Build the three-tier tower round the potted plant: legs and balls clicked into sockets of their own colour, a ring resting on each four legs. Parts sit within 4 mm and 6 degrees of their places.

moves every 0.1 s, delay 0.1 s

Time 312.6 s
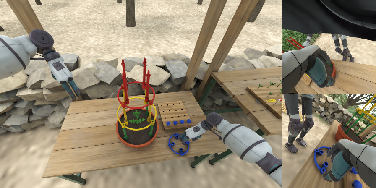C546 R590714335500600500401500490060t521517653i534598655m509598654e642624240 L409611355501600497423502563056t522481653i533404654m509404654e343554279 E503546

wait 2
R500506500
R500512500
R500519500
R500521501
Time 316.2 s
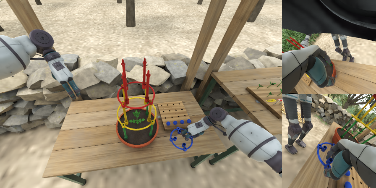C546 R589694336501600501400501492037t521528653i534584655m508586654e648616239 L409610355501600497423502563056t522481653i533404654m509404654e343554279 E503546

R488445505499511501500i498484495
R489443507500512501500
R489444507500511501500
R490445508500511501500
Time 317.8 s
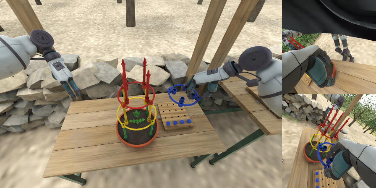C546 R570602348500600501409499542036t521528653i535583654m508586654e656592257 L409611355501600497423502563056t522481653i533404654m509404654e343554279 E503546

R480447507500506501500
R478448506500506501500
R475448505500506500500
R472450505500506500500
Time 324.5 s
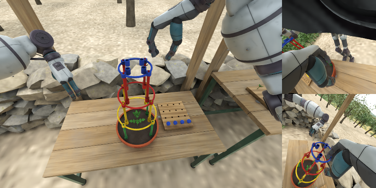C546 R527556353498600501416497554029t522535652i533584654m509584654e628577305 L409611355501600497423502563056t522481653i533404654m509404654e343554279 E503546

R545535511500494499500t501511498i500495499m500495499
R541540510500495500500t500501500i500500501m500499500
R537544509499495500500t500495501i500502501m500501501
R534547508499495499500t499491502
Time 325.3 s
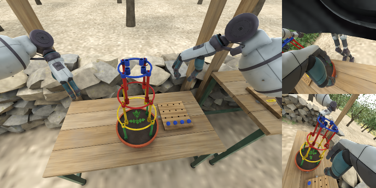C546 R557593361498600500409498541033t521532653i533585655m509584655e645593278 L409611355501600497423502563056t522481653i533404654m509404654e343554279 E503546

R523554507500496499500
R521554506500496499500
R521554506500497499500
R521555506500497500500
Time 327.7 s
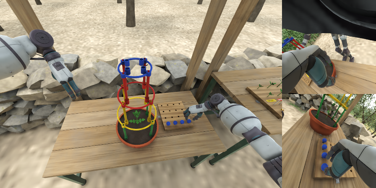C546 R604704376500600500403500525033t521532653i533585655m509584655e632622266 L409611355501600497423502563056t522481653i533404654m509404654e343554279 E503546

hold
hold
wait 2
R500504500
R500509500
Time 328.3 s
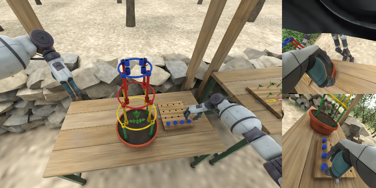C546 R604705376500600501403500525033t521532653i533585655m509584655e632622266 L409611355501600497423502563056t522481653i533404654m509404654e343554279 E503546

R500515500
R500517500
R500516500
R501512500
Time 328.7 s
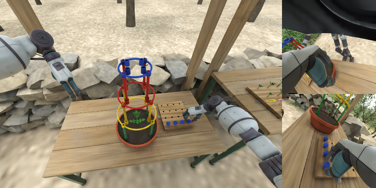C546 R604711375500600500403500525033t521532653i533585655m509584655e629624267 L409611355501600497423502563056t522481653i533404654m509404654e343554279 E503546

R500506500
R500502500
hold
Rt500505500i500495500m500496500
Rt500507500i500494500m500495500
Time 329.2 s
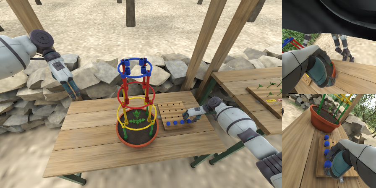C546 R604713376500600500403500525031t521532653i533584655m509584655e629624268 L409611355501600497423502563056t522481653i533404654m509404654e343554279 E503546

Ri500494500m500494500
Rt500501500i500494500m500498500
Rt501507498i500496499m500497498
Rt502520494i499492497m500492496
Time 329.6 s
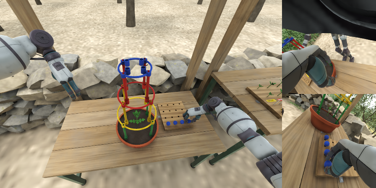C546 R604713376500600500403500525024t521535654i534578655m509580655e629624268 L409611355501600497423502563056t522481653i533404654m509404654e343554279 E503546

Rt503530489i498488495m499487494
Rt502523492i498489496m499490496
R500497501t502523493i498488496m500489496
R500491500m500489496
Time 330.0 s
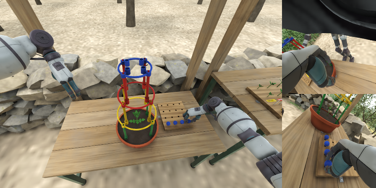C546 R604712376500600500403500525020t521539653i534579655m508579654e629624268 L409611355501600497423502563056t522481653i533404654m509404654e343554279 E503546

R499478500t503523493i498487496
R498465499t503524492
R495453498t503525492m499488496
R490447496t503526491i498486496m499487495
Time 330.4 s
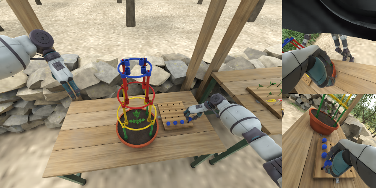C546 R603699375500600501403500525020t521539653i534578655m509579654e634621264 L409611355501600497423502563056t522481653i533404654m509404654e343554279 E503546

R484445495t504529489i498484495m499486494e520483492
R480445494t504531488m500485493
R477446493t504532488i497483494
R476446492
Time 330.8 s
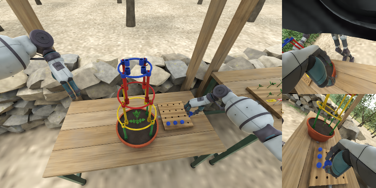C546 R596677373501600501403500525019t521539653i535578655m509579654e642614261 L409611355501600497423503563056t522481653i533404654m509404654e343554279 E503546

R475446492
R474447492499499501500
R474447492
R473447492
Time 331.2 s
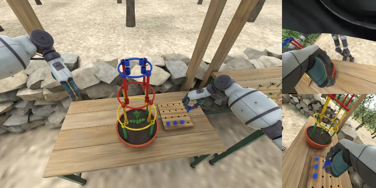C546 R585655370501600501403500525019t521539653i535578655m509579654e645609261 L409611355501600497423502563056t522481653i533404654m509404654e343554279 E503546

R473448492
R473448492
R474448492e502486513
R474447492e501485515
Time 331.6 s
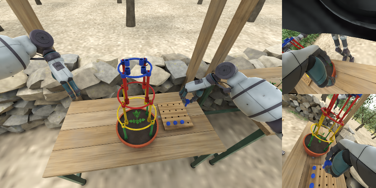C546 R574633366500600501403500525019t521539653i535578655m509579654e647604265 L409611355501600497423502563056t522481653i533404654m509404654e343554279 E503546

R474447492
R474448492
R474448493
R474447493
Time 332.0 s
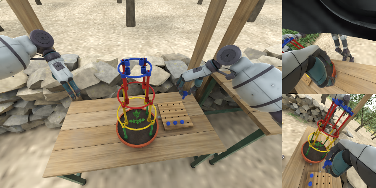C546 R563611363500600501403500525019t521539653i535578655m509579654e645599273 L409611355501600497423502563056t522481653i533404654m509404654e343554279 E503546

R473447492
R473448492
R473448492
R473448493
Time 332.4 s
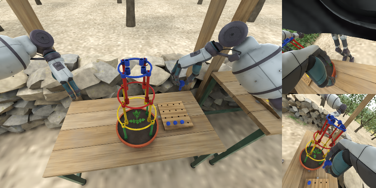C546 R552590360500600501403500525019t521539653i535578655m509579654e641593284 L409611355501600497423502563056t522481653i533404654m509404654e343554279 E503546

R472448493
R471449493
R469450493
R466452492t505531488m499484494
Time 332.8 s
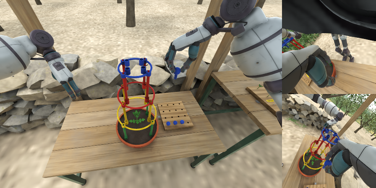C546 R540568357500600501403499525019t521539653i535578655m509579654e634584298 L409611355501600497423502563056t522481653i533404654m509404654e343554279 E503546

R463455492
R459458493500500500500
R455464493
R450472492
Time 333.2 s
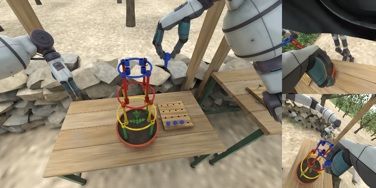C546 R524551354500600500403500525019t521539653i534578655m509578655e621573312 L409611355501600497423502563056t522481653i533404654m509404654e343554279 E503546

R445483492500500500500
R442493492
R444501493
R450507494
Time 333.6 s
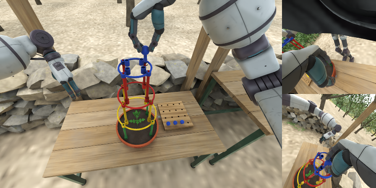C546 R501547350500600500403500525019t521539653i534578655m509578655e605568323 L409611355501600497423502563056t522481653i533404654m509404654e343554279 E503546

R461509495
R474508497
R486505498
hold
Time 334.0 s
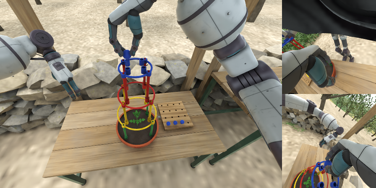C546 R488550349500600500403500525019t521539653i534578655m509578655e597568326 L409611355501600497423502563056t522481653i533404654m509404654e343554279 E503546

hold
hold
R500500500
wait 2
Rt505531488i496482494
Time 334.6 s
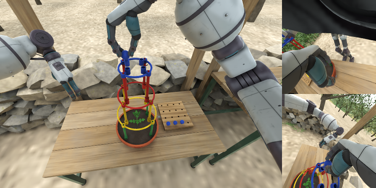C546 R488550349500600500403500525019t521539653i534578655m509578655e597569326 L409611355501600497423502563056t522481653i533404654m509404654e343554279 E503546

hold
hold
R500503501
R501506502
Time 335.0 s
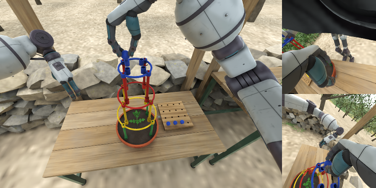C546 R488550349500600500403500525019t522539653i533578655m508578655e597569326 L409611355501600497423502563056t522481653i533404654m509404654e343554279 E503546

R501508501
R501508500
R500508500
R500508500
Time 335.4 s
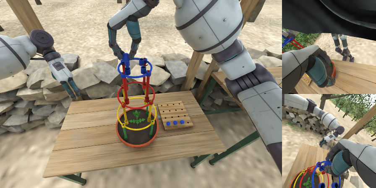C546 R488554349500600500403500525019t522539653i533578655m508578655e598571325 L409611355501600497423502563056t522481653i533404654m509404654e343554279 E503546

R500507500
R500507500
hold
hold
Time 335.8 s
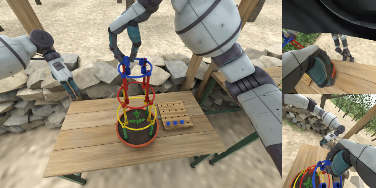C546 R488556349500600500403500525019t522539653i533578655m508578655e599573325 L409611355501600497423502563056t522481653i533404654m509404654e343554279 E503546

hold
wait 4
R501504499
R501509498
R501513499
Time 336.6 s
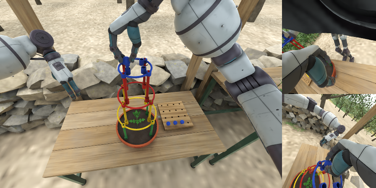C546 R488557349500600500403500525019t522539653i533578655m508578655e599574324 L409611355501600497423502563056t522481653i533404654m509404654e343554279 E503546

R501514499
R501515500
R500518500t503532488i498483494
R500518501
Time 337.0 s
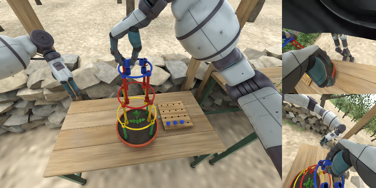C546 R488560350499600501403498525019t522539653i533578655m508578654e600576324 L409611356501600498423502563056t522481653i533404654m509404654e343554280 E503546

hold
hold
hold
R500513502
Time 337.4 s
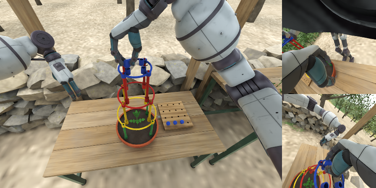C546 R488560349498600501403498525019t521538653i534577654m508578654e600576324 L409611355501600497423502563056t522481653i533404654m509404654e343554280 E503546

R500508502
R500503501
R500499501t502525492i498488497m500489496
R500498501t501508498i499496499m500496499
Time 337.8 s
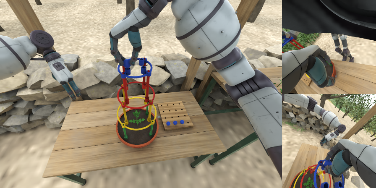C546 R489559349499600501403499525019t522538653i534578655m508578654e600575324 L409611355501600497423502563056t522481653i533404654m509404654e343554279 E503546

R500499500t500499500i500501500m500500499
Rm500501500
Ri500501500
Rt500500499i500501500m500501500
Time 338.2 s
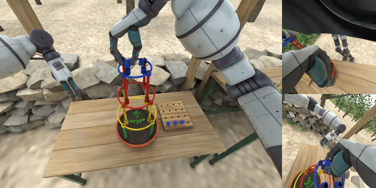C546 R489559349500600500403500525023t522536653i534579655m508579654e599575324 L409610355501600498423502563056t522481653i533404654m509404654e343554279 E503546

Rt500497500i500503500m500503500
Rt500494500i500506500m500507500
Ri500505500
Rt500497500i500502500m501502500
R500500500
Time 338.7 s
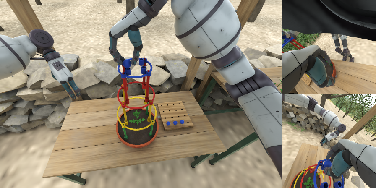C546 R489559349500600500403500525034t521531653i534585655m508586654e599575324 L409610355501600498423502563056t522481653i533404654m509404654e343554279 E503546

R500495500
R501487500
R507476501
R516469502
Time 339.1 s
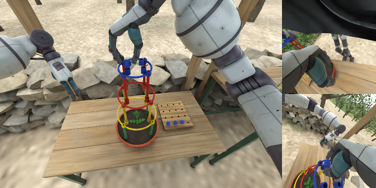C546 R489555349500600500403500525033t521531653i534584655m509585654e599571325 L409610355501600497423502563056t522481653i533404654m509404654e343554279 E503546

R530471502
R542480503
R551495504
R555508505
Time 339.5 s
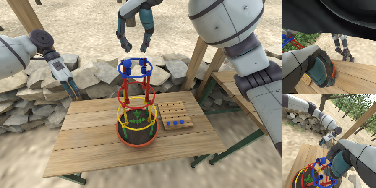C546 R502545350500600501403499525033t521531653i534584655m509585654e609568321 L409611355501600497423502563056t522481653i533404654m509404654e343554279 E503546

R554520506
R551527507
R546534506
R542538506
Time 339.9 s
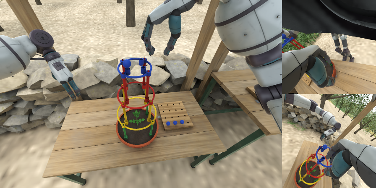C546 R524553352499600501403499525033t521531653i534584655m509585654e624576309 L409611355501600498423502563056t522481653i533404654m509404654e343554279 E503546

R538543507
R534546508
R531549507
R528551507
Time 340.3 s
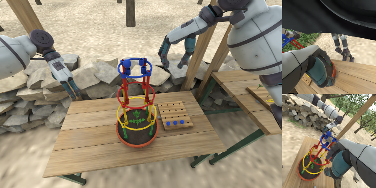C546 R539571355500600500403499525033t521531653i534584655m509585654e635587295 L409611355501600498423502563056t522481653i533404654m509404654e343554279 E503546

R526552507
R523552507
R521553507
R520554507500500500500
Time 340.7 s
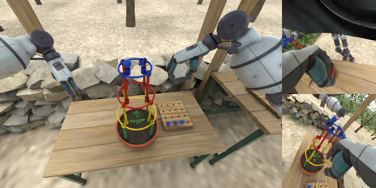C546 R550592358500600500403500525033t521531653i534584655m509585654e641595282 L409611355501600498423502563056t522481653i533404654m509404654e343554279 E503546

R518555508
R518555508
R516555507
R516555507
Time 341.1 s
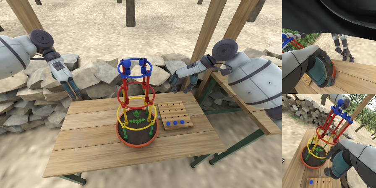C546 R557615361500600500403500525033t521531653i534584655m509585654e644602272 L409611355501600498423502563056t522481653i533404654m509404654e343554279 E503546

R515555507
R515556508
R514556507
R514556507
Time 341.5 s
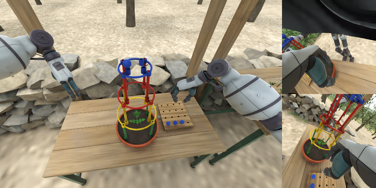C546 R564638364500600500403500525033t521531653i534584655m509585654e643609266 L409611355501600498423502563056t522481653i533404654m509404654e343554279 E503546

R515555508
R515555508
R516555508e495512493
R517555508
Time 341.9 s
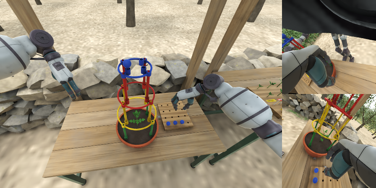C546 R570661367500600500403500525033t521531653i534584655m509585654e640615263 L409611355501600498423502563056t522481653i533404654m509404654e343554279 E503546

R519554508
R519553508
R521553508
R523551508
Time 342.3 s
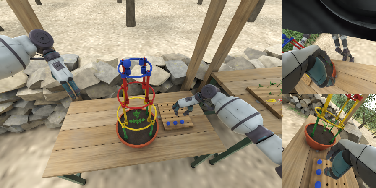C546 R578683370500600500403500525033t521531653i534584655m509585654e636620262 L409610355501600498423502563056t522481653i533404654m509404654e343554279 E503546

R524546508
R523539507
R517528505
R511516503
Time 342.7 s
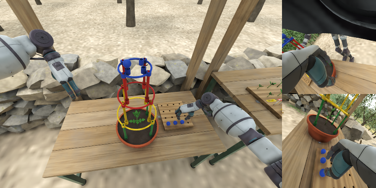C546 R587701373500600499403500525033t521531653i534584655m509585654e631624264 L409610355501600497423502563056t522481653i533404654m509404654e343554279 E503546

R505507502
hold
R500500500
hold
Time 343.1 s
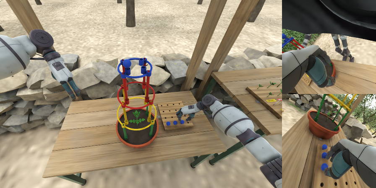C546 R589704374500600500403500524033t521531653i534584655m509585654e630624265 L409610355501600497423502563056t522481653i533404654m509404654e343554279 E503546

hold
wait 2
R500504500
R500509500
R500515500
